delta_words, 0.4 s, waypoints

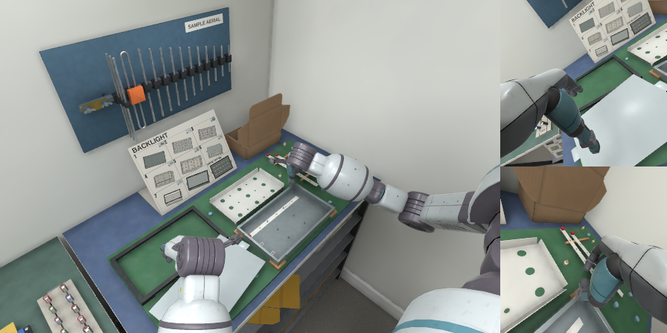R 188 879 949, 0 100 6, 20 -6 98, 7, tips 24 39 134, 27 78 135, 9 54 93. L -162 772 449, 0 100 1, 71 0 -70, 119, tips 21 14 152, 30 -130 154, 6 -130 154. Base. Camera 1783, 1 65 76, 100 -1 0

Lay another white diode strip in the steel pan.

R right 49 down 7 away 100 tipnear 6 cw 28 tipleft 2 close 1t500500500i500500500m500500500 L right 0t500500500i500500500m500500500 B500500500
